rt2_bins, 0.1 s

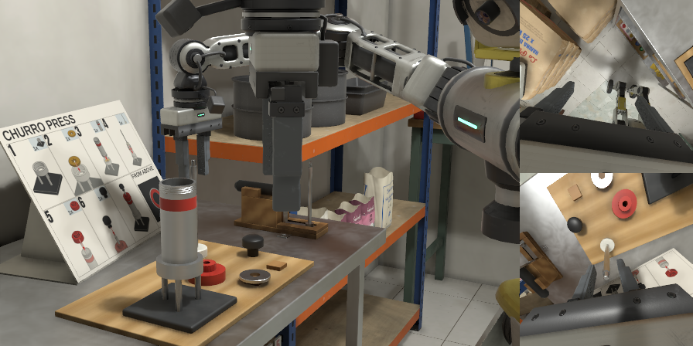R 489 -373 976, -1 -1 -100, 69 72 -2, 38. L 390 334 1134, 0 0 -100, 0 -100 0, 110. Base. Camera 440 917 1275, -6 -97 -23, -100 6 0

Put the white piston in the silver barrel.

0 128 128 125 128 128 128 167 128 128 128 128 128 128 0 128 128 128
